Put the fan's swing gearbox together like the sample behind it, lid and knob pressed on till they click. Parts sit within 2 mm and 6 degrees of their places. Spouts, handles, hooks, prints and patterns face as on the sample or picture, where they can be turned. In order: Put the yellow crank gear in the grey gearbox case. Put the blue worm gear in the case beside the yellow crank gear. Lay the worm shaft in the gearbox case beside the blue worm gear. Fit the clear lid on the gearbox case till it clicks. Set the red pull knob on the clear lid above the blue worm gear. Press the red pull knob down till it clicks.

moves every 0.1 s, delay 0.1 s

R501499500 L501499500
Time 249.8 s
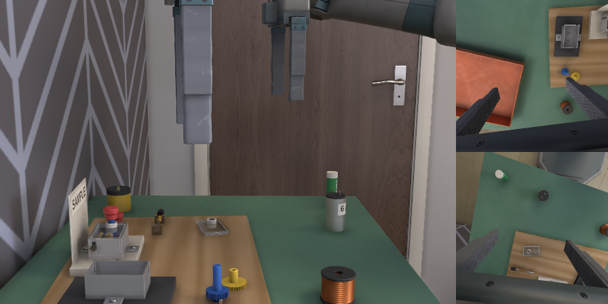C510 R526524505500600500514500401128e554470584 L489523388500600500486500599128e557468338

B503505506
B509515521
L501500497 B515528537
B519535546
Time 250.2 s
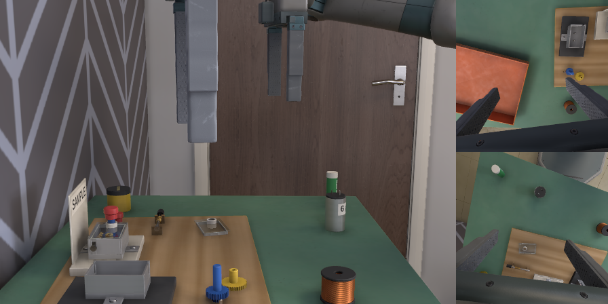C510 R523524498500600499517499401128e550470579 L491522380500600499483501599128e559468333

B518533542
B512521528
hold
hold
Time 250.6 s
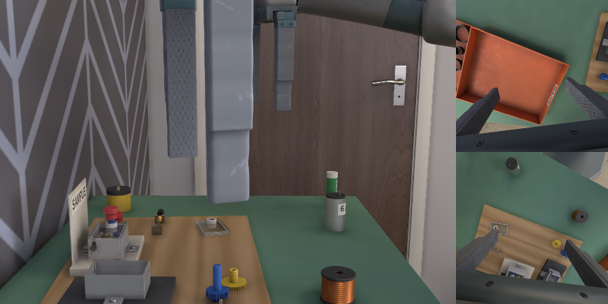C510 R514524467500600501527501404128e531470552 L494524346500600502473499596128e569468309

hold
R500500500 L500500500
hold
hold
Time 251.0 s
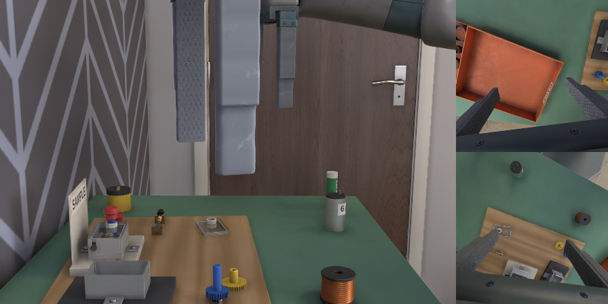C510 R515524472500600499527499404128e532470554 L495522352500600499473500596128e569468310

hold
hold
hold
hold
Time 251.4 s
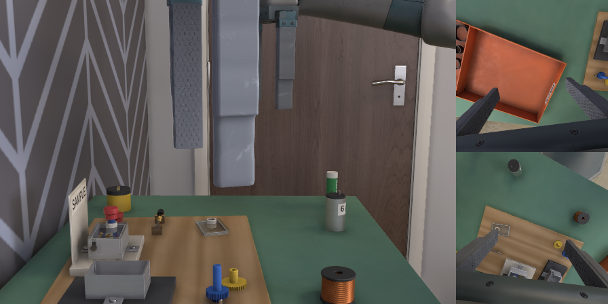C510 R515524471500600500527500404128e531470553 L495523350500600500473500596128e569468309

hold
hold
R500504494500503500460
R498511489500508500460
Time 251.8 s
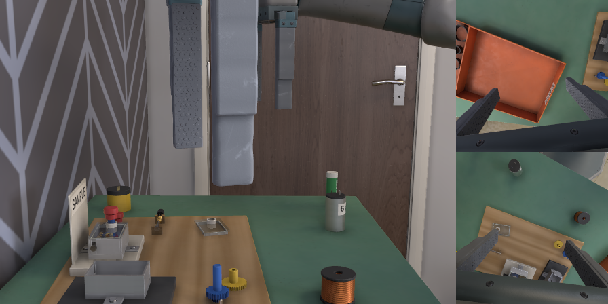C510 R515524471500600500527500404128e532470553 L494523350500600500473500596128e569468310

R494523479500518500460
R489532470500527500460
R487539464500536500460
R487541461500541501482e478513464
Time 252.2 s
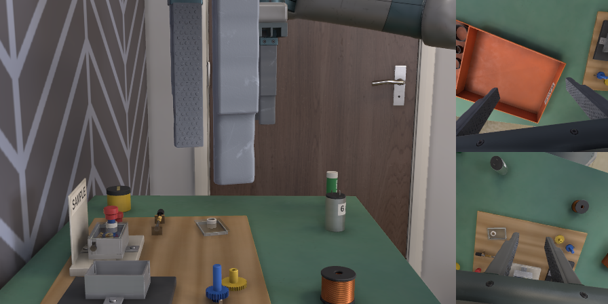C510 R512532464501600500506500400039e528472548 L495523350500600500473500596128e569468310

R487541461500544501500e479513463
R488540462500545501500e481513464
R488539464500546501500
R488539464500546501500
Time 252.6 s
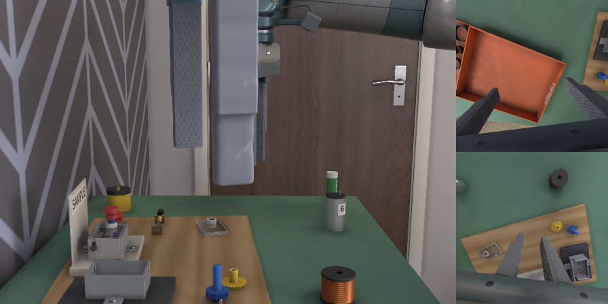C510 R507546451500600500457501410032e521476536 L495523350500600500473500596128e569468310

R488541464499546501500
R488544464499545501500
R489547468499542501500
R491547473500538501500
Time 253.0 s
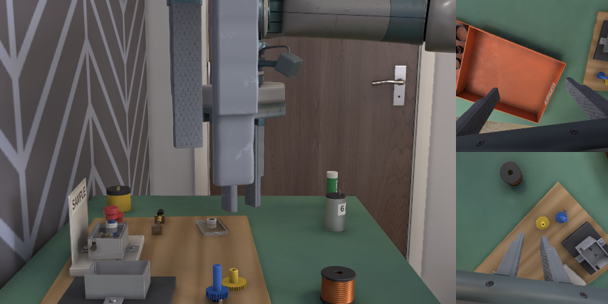C510 R503560439500600500417501444032e515483524 L495523350500600500473500596128e569468310

R495540483500529501500
R498530491499519501500
R499517497499510501500e499509495
hold
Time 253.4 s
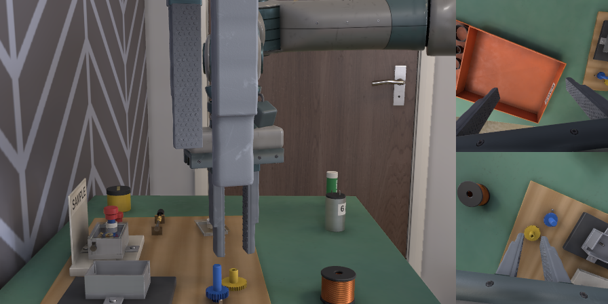C510 R501573433500600501404500473032e513491516 L494523350500600500473500596128e569468310

hold
hold
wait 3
R502498501
hold
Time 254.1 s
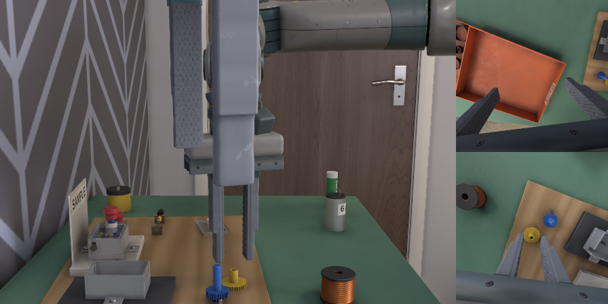C510 R500575433500600500403500475032e513492516 L495523350500600500473500596128e569468309

R502498501
hold
hold
R501506501
R500514501
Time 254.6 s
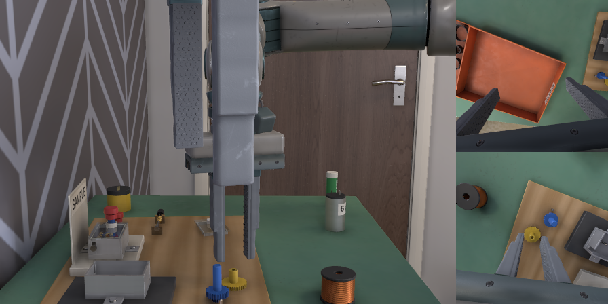C510 R501574433500600500403500475032e513492516 L495523350500600500473500596128e569468309

R500519501
R500517500
R501511500
hold
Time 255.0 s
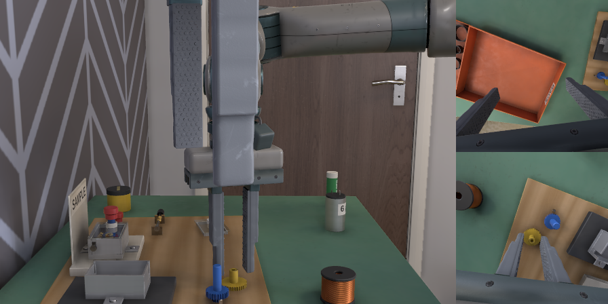C510 R500580433500600500403500475032e513495516 L495523350500600500473500596128e569468310

hold
R501499500500500500476
hold
hold
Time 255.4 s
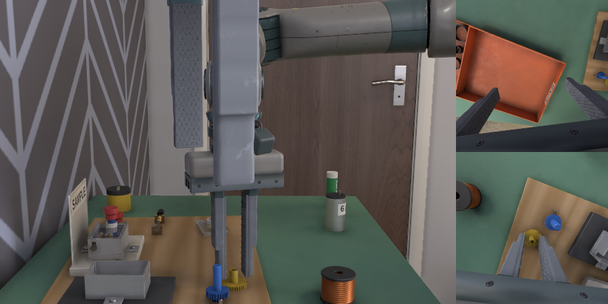C510 R500581433500600500403500475012e513496516 L495523350500600500473500596128e569468309

hold
hold
R501499501500500500496
R501499501500500500504
hold
R501499500
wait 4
R501491500
R499483500
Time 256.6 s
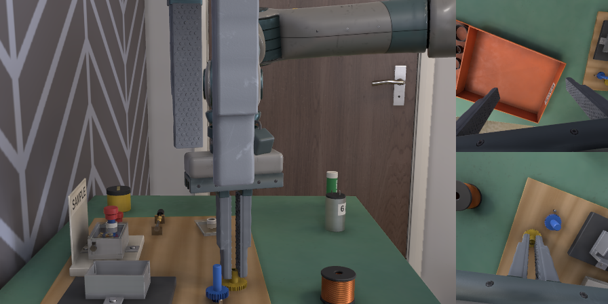C510 R500581433500600500403500475011e513496515 L495523350500600500473500596128e569468309

R492469498500503500500
R481461494500505500500
R461462488500509500500
R443471483500511500500
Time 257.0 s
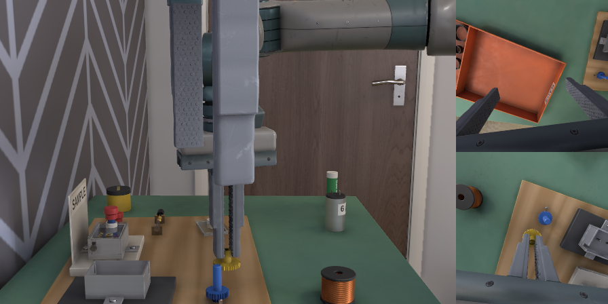C510 R497571432500600500402500479011e513492515 L495523350500600500473500596128e569468309

R430483479500513500500
R426492478500513501500
R431498480500512501500
R440501483500510502500
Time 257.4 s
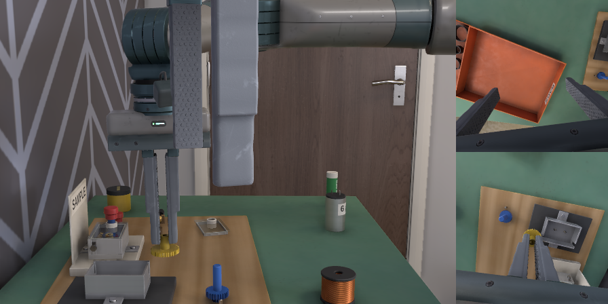C510 R474566426502600500400502493011e511489504 L494523350500600500473500596128e569468310

R457504488
R472506493500504502500
R486505497
hold
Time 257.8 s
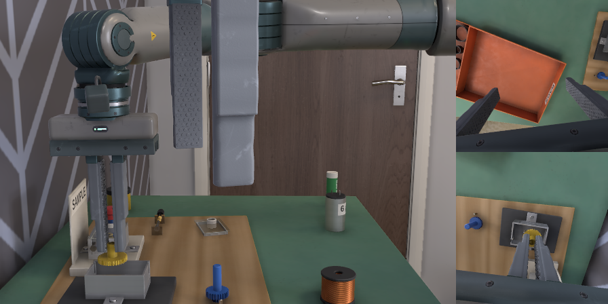C510 R460567421501600500400501500011e510491490 L495523350500600500473500596128e569468309

hold
hold
hold
R501506501499500501500
R501512501
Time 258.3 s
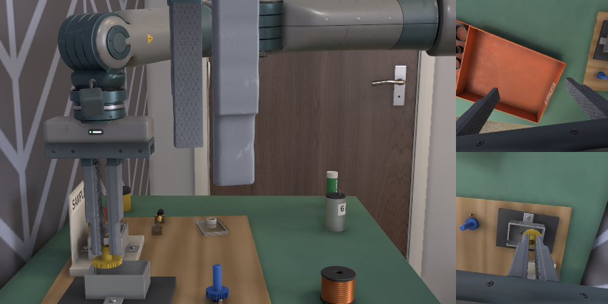C510 R459568421501600500400501501011e510491489 L495523350500600500473500596128e569468309

R501516501
R501516501
R501515500
R501513500
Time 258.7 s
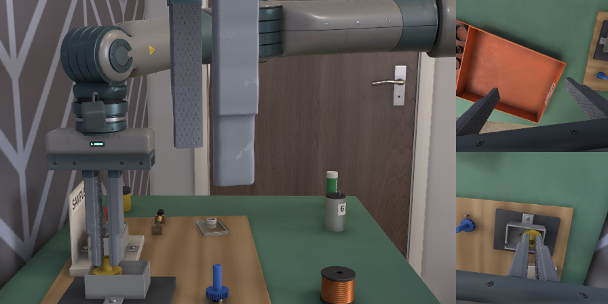C510 R458572421500600499400500501011e510494489 L495523350500600500473500596128e569468309

R501508500
hold
hold
hold
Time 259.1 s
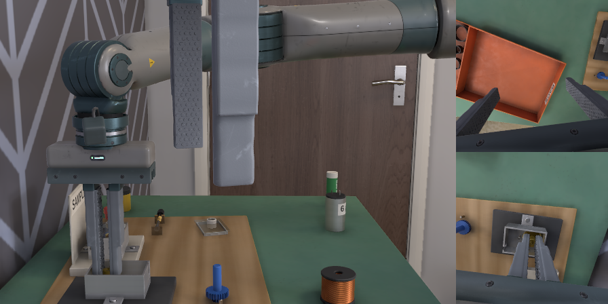C510 R458576421500600499400500501011e511496489 L495523350500600500473500596128e569468309

R501500500500500500510
R501500500500500500504
hold
R501499501
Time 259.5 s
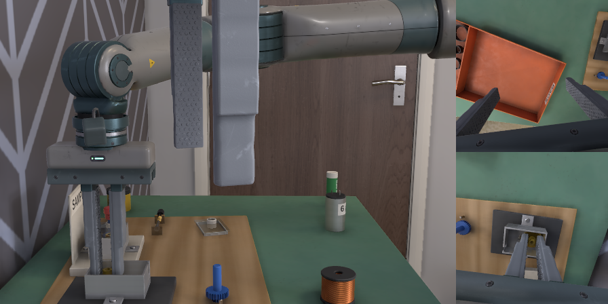C510 R458576421500600500400500501015e511496489 L495523350500600500473500596128e569468309

hold
hold
hold
R501492501
R502485501
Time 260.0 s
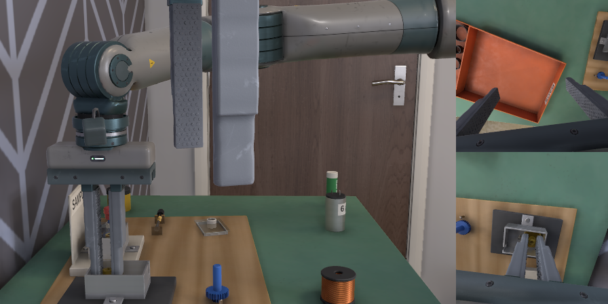C510 R458576421500600500400500501015e511496489 L495523350500600500473500596128e569468309

R505477501e499486500 Le497501503
R512474501500500500516
R528478501
R545484501
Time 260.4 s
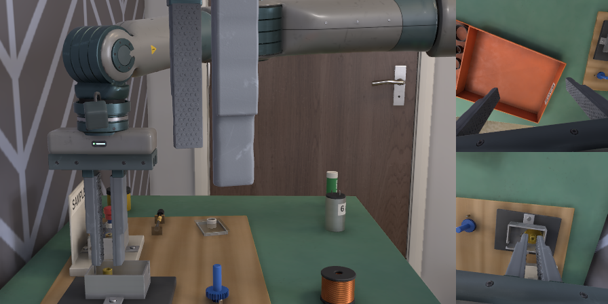C510 R460570421500600499400500501029e510492490 L495523350500600500473500596128e569468309

R561491501
R570496502
R569499501
R562502501
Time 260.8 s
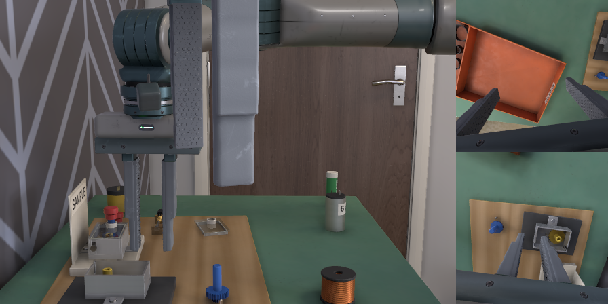C510 R476566421499600499400499501031e511488500 L495523350500600500473500596128e569468309

R546505501
R530507501
R516505501
hold
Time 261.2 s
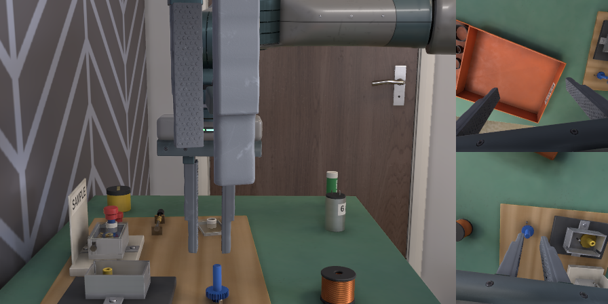C510 R493568421499600499400499501031e511489505 L495523350500600500473500596128e569468310

R503500500
hold
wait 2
R501504500
R500509500
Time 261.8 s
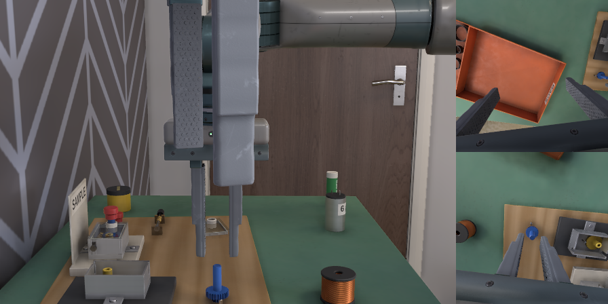C510 R495568421500600499400500501031e511489505 L495523350500600500473500596128e569468310

R500515500
R500518500
R501516500
R501512501
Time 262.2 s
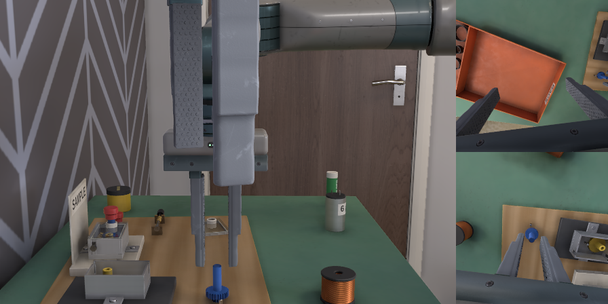C510 R495573421500600500400500501031e511492504 L495523350500600500473500596128e569468310

R501506501
hold
hold
R501499500500500500477
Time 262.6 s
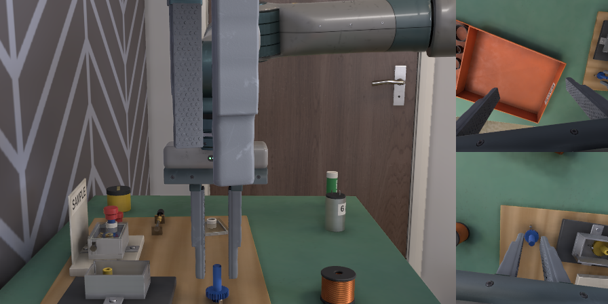C510 R495576421500600500400500501031e511494504 L495523350500600500473500596128e569468309

hold
hold
hold
hold
R501499501500500500497
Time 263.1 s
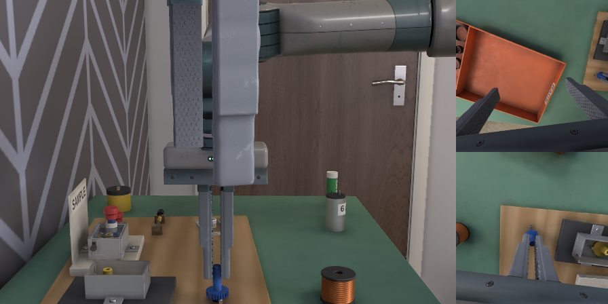C510 R495576421500600500400500501010e511494504 L495523350500600500473500596128e569468309

hold
R501499501500500500497
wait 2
R501493500
R501485500e500490498 Le498503502
R501472500
R498464501
R486463501
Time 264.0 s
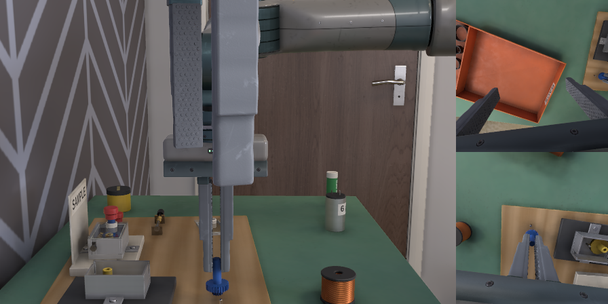C510 R495572421500600500400500501010e511491504 L495523350500600500473500596128e569468309

R471469500
R453480500
R441489500
R439496500
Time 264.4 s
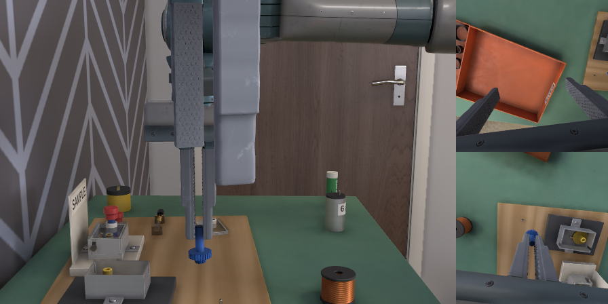C510 R487562421500600500400500501010e511486503 L495523350500600500473500596128e569468310

R446500500
R461504500
R475505501
R488505501
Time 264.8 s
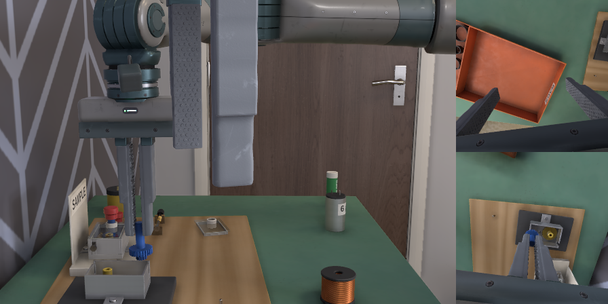C510 R468561421501600500400501501010e510487495 L494523350500600500473500596128e569468309

hold
hold
R500499500500501501500
hold
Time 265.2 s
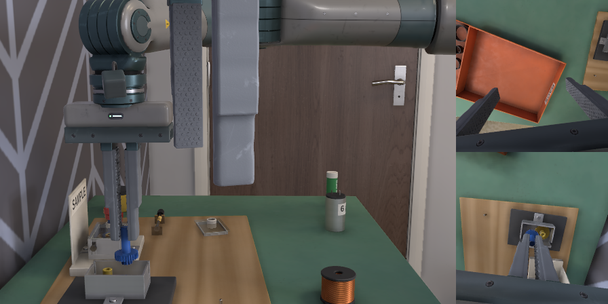C510 R465563422501600500400501501010e510488494 L495523350500600500473500596128e569468309

R501499501
hold
hold
R501505500
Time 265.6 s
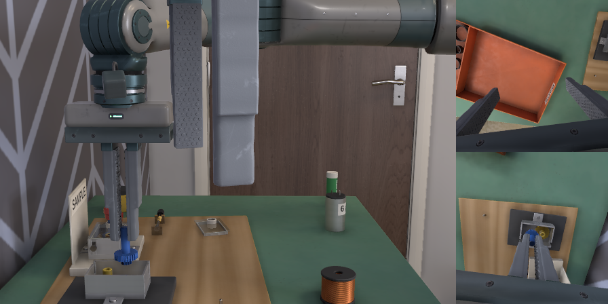C510 R465563422500600500400500502010e510488494 L495523350500600500473500596128e569468309

R501511500
R501516500
R501516501
R501514501
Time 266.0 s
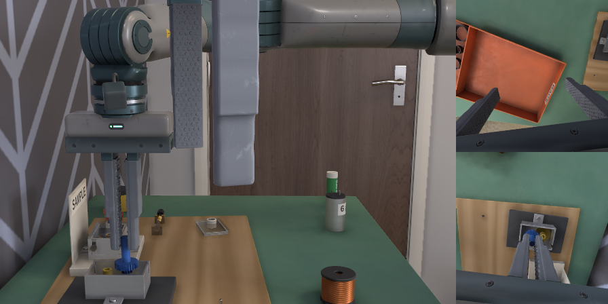C510 R465567421500600500400500502010e510490494 L495523350500600500473500596128e569468309

R501512500
R501508500
hold
hold
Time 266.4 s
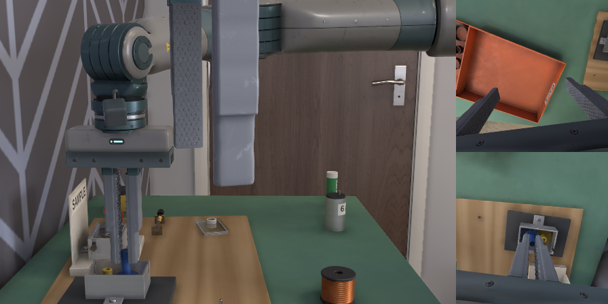C510 R465571421500600500400500502010e510492493 L495523350500600500473500596128e569468309

hold
R502499501500500500510
hold
hold
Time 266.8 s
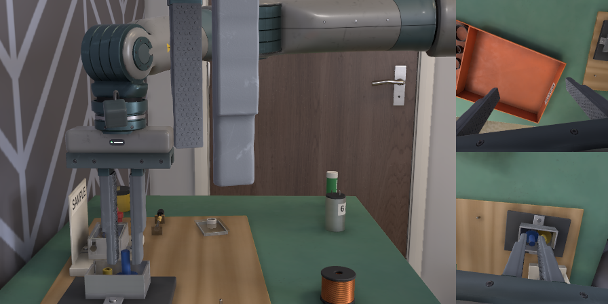C510 R465571421500600500400500502020e510492493 L495523350500600500473500596128e569468309

hold
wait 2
R501491500
R501484501
R501477505
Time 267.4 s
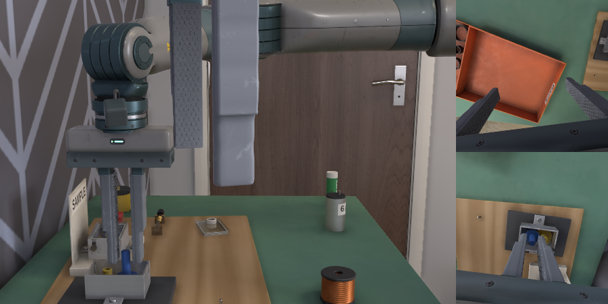C510 R465570421500600500400500502020e510492493 L495523350500600500473500596128e569468309

R501476513500499500513
R501479530
R501485548
R500491566e506492555
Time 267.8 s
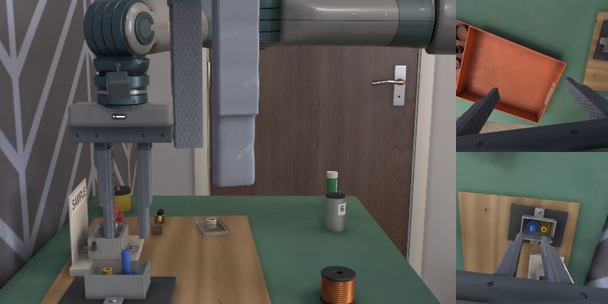C510 R465563427500600500400500501033e511488497 L495523350500600500473500596128e569468309

R501496576500499500500
R501498582
R502498583500498499500
R501499584500498499500
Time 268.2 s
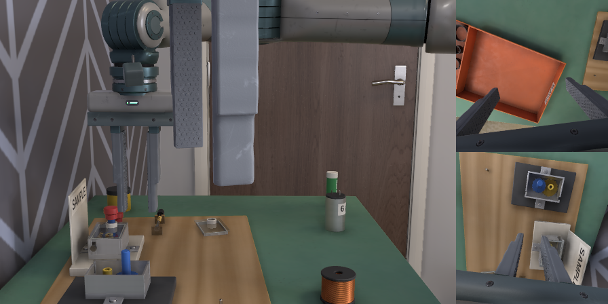C510 R465561452499600500400499500033e514486518 L495523350500600500473500596128e569468309

R501499583
R501500584501498500500
R502500583
R501505582501498500500
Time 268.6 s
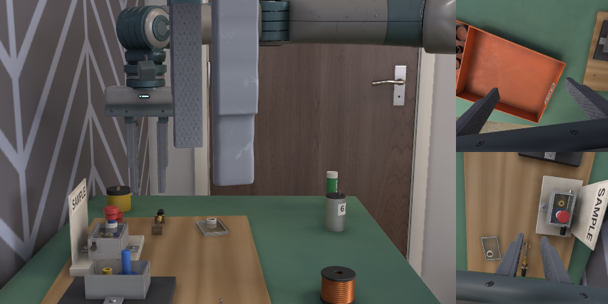C510 R465561480500600499400500498033e522486540 L495523350500600500473500596128e569468309

R501511579e527504542
R501524566
R501533551500499500500
R502534530
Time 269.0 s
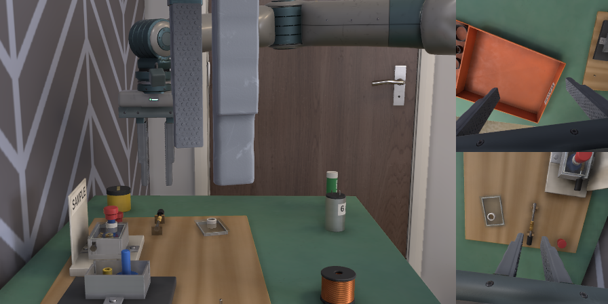C510 R465566505500600500400500496033e532488556 L495523350500600500473500596128e569468310

R502528515
R501516504
hold
hold
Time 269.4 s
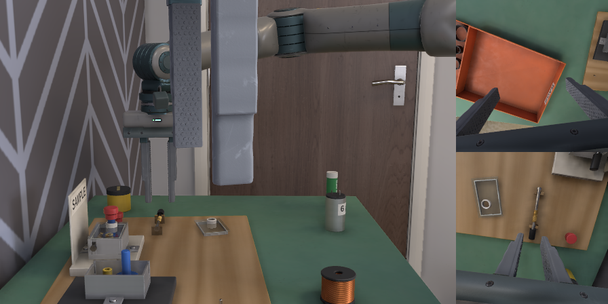C510 R465576511500600499400500495033e534492559 L494523350500600500473500596128e569468310

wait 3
R502498499
R502498498
hold
hold
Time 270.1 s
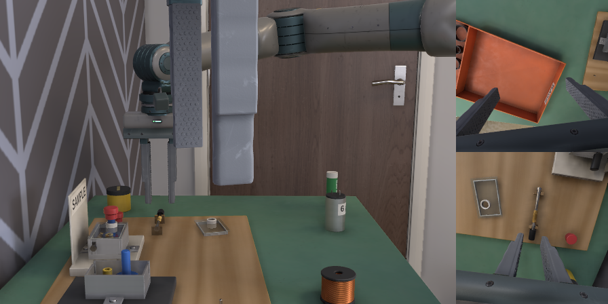C510 R465576510500600500400500495033e534492559 L494523350500600500473500596128e569468310

hold
R501506499
R501514499
R501519500
R502517500
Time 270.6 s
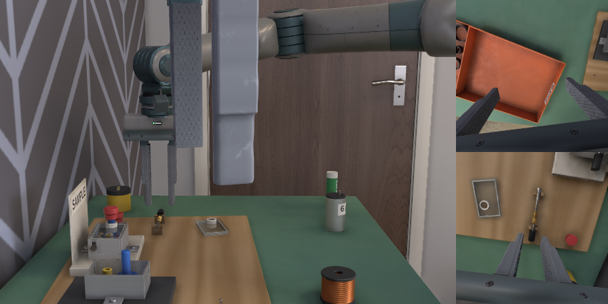C510 R465577510500600500400500495033e534493559 L495523350500600500473500596128e569468310

R501511500
hold
hold
R502499499500500500467
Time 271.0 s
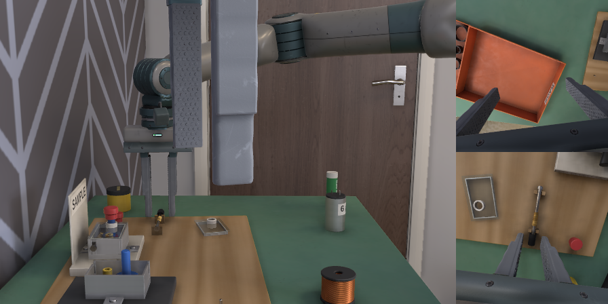C510 R465582510500600500400500495033e534495558 L494523350500600500473500596128e569468310

hold
hold
hold
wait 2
R501490500
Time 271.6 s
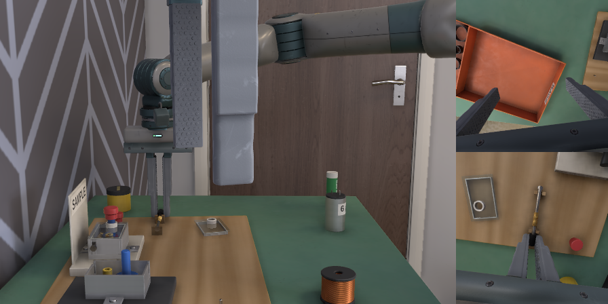C510 R465582510500600500400500495012e534495558 L495523350500600500473500596128e569468310

R501481500
R501470499
R501465497
R503468487500504500500
